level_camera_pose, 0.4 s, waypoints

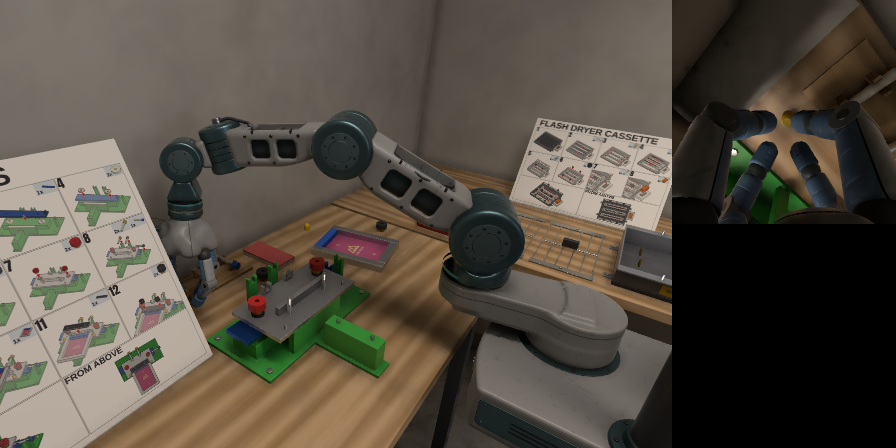R -257 495 668, -2 99 -14, 55 13 83, 26, tips 0 -23 157, 23 0 157, 0 23 157, -23 0 157. Base. Camera 551, 2 44 90, 100 -5 0
R436624417498599486555513583026t500500500i500500500m500500500r500500500 B500500500

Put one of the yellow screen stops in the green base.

R435633417497599486555513582027
